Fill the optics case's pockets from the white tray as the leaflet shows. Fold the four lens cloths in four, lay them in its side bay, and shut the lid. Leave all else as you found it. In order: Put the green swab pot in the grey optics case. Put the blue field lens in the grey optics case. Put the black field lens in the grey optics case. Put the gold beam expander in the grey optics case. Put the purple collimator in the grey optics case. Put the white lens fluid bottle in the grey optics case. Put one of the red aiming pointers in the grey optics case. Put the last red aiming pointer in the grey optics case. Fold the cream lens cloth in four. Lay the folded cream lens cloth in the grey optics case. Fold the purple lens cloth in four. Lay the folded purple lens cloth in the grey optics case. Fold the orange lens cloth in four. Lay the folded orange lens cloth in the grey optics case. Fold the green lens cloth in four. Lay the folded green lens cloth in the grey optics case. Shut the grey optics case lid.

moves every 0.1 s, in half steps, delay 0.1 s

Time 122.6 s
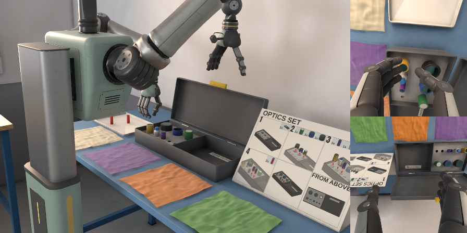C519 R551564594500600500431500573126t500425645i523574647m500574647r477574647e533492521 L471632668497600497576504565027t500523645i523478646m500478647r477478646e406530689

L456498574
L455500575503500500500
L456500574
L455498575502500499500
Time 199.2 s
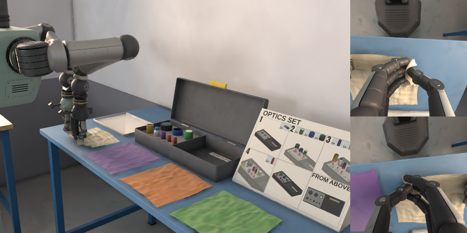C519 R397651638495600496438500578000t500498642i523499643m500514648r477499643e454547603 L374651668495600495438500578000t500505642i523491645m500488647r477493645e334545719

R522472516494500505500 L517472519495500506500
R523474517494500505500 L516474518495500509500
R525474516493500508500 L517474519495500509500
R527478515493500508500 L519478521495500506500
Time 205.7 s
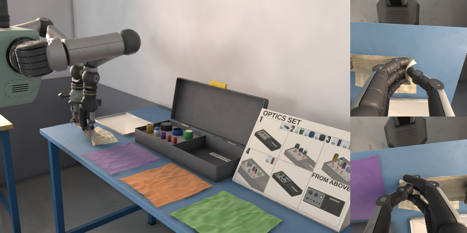C519 R402646643493600495438499578000t500500642i523498643m500515649r477497643e455543602 L380646675493600494438500578000t500505643i523492646m500488648r477494645e334540718

R477524477505500491500 L478522479505500494500e500510503
R477524477507500492500 L477524480507500492500
R476524476505500494500e488514517 L476524478507500492500
R480522477e489510516 L478524479
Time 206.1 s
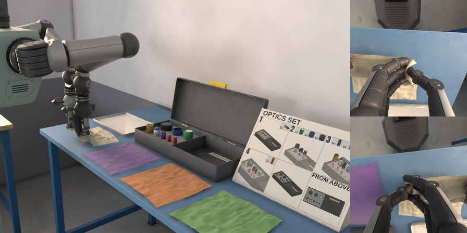C519 R398651640498600499438500578000t500500642i523498643m500515649r477497643e453546604 L376650671498600498437500578000t500505643i523492646m500488648r477494645e334542718

R480524480502500499500 L478526482
R480526480 L479526483
R481526479 L481526482
R485518484 L485518484
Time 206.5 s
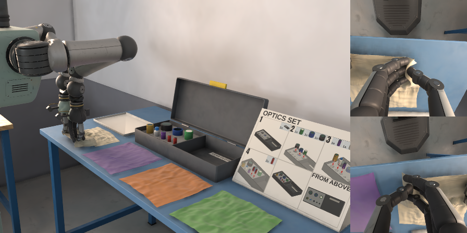C519 R393657635500600500438500578000t500500642i523498643m500515649r477497643e451551608 L371657667500600499437500578000t500505643i523492646m500488648r477494645e336548718

R487514487 L487512490
L494506495
hold
R500500497 L499498498
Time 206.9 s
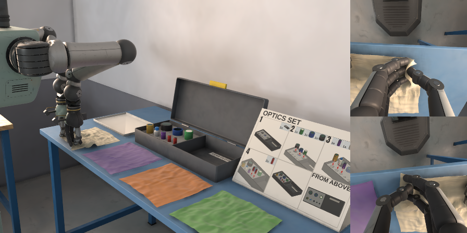C519 R391660634500600500438500578000t500500642i523498643m500515649r477497643e450553609 L369659665500600499438500578000t500505643i523492646m500488648r477494645e336549718

hold
Rt500508496 Li500502499
R502498496t500498499i500508502m500490496r500509502 L497498500t500504501i500495501m500500499r500494501
R504498495t500480503i500518503m500506498r500522504 L497498502t500518502i500484501m500488499r500482501
R502498493t500469503i500531503m500514497r500527503 L497498502t500527502i500478501m500480499r500479501
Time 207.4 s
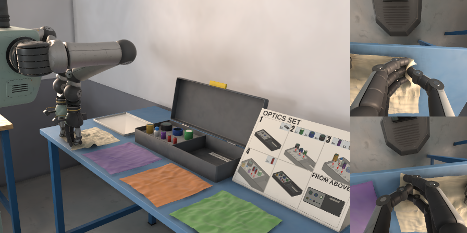C519 R391660633500600500438500578000t500499642i523501644m500515649r477501644e450553608 L369659665500600499438500578002t500507643i523489646m500487647r477491646e336549718

R501498494t500471503i500524502m500517498r500528502 L498498501t500525502i500481500r500481501
R502498496t500478501i500519500m500515499r500519500 L497498500t500517500m500488500r500487500
R502498496t500488500i500510500m500508500 L497498500r500492500
R501498494 L497498500
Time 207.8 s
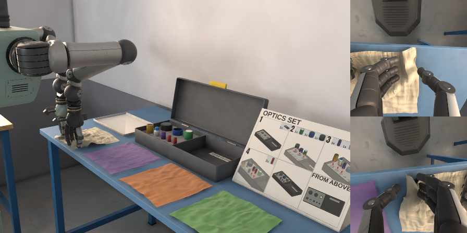C519 R392660633500600500438500578044t500469645i523529647m500531647r477530647e451553608 L368659666500600499438500578045t500532645i523468647m500469647r477470647e335549719

R501498494 L496498501t500502500
R502498496t500499500 L497498502m500499500
R502496496 L498496501
R501498494 L497496500
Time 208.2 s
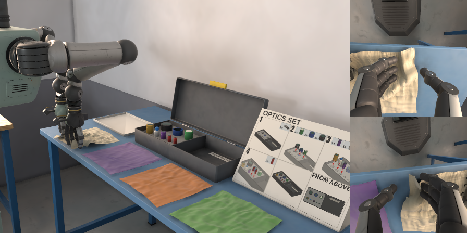C519 R392659632500600500438500578050t500465645i523532647m500533647r477533647e451553607 L368659667500600499438500578049t500534645i523467647m500468647r477467647e334549719

R501498494 L496498501
R502498496
R502498496 L498498501
R504498495 L497498502
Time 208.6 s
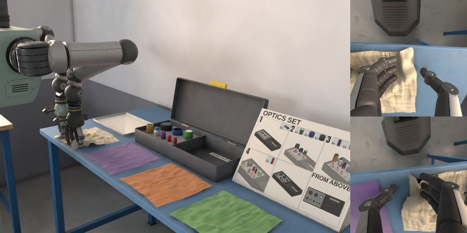C519 R393659631500600500438500578050t500465645i523533647m500533647r477533647e452552606 L367659667500600499438500578050t500535645i523467647m500467647r477467647e333549720

hold
R499498496
L499498498
hold
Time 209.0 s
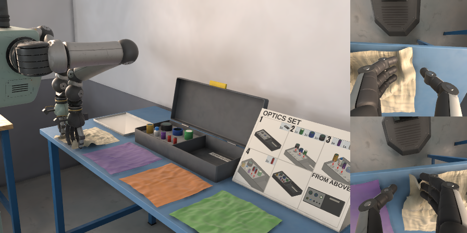C519 R393659631500600500438500578050t500465645i523533647m500533647r477533647e452552606 L367659668500600499438500578050t500535645i523467647m500467647r477467647e332549720

hold
hold
hold
L500498497
hold
L502498499
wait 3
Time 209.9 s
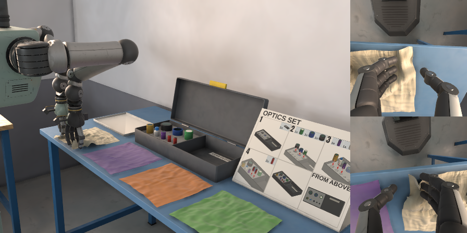C519 R393659631500600500438500578050t500465645i523533647m500533647r477533647e452552606 L367659668500600499438500578050t500535645i523467647m500467647r477467647e332549720

R502486499t500501500i500499500m500499500 L498486497t500499500i500501500m500501500r500501500
R502472499t500505499i500497499m500497499r500498499 L498474497t500496500i500502500m500502500r500502500
R502466499500498500500t500502500i500498500m500498500r500499500 L499466496502502499500t500499500
R502464499500496500500t500503500i500498500r500499500 L498464497502504499500t500497500
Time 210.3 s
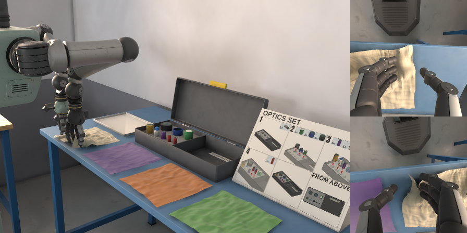C519 R394654631500600500437500578046t500468645i523531646m500531646r477532646e453549605 L367654668500600500438500579047t500533645i523468647m500468647r477468647e331546720

R502470499500484500500t500507499i500496500m500496500r500496500 L499468498500514500500t500499500i500501500r500501500e495474496
R500480497500474500500t500500501i500499500m500499500r500499500e499476498 L500478497500526500500r500501500e499476496
R502488499500468500500t500499500i500501500 L500488497500532500500
R502494499500466500500 L499494498500532500500
